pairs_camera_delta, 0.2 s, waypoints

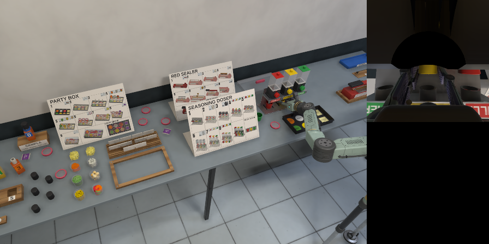R 658 -141 1918, -32 -29 90, -94 26 -24, 43. Base. Camera 2107, 0 -69 -72

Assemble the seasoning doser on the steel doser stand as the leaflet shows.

position x=+0 y=+1 z=+1 rotation rx=-0.1 ry=+0.0 rz=-0.1 grip=+11 | base forward=+0 left=+0 turn_left=+0.0
